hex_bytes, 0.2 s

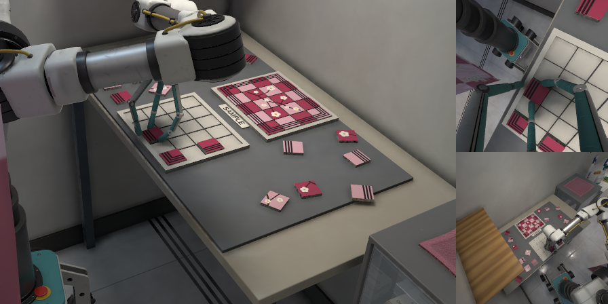R -138 888 1315, -21 97 -15, 84 26 48, 48, tips 0 -27 199, 28 14 199, -30 16 200. Base. Camera 922, 3 58 81, 100 -6 0

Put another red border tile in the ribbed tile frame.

8007F4804800800800BA58007C680083681D80D7D58207FD800800800
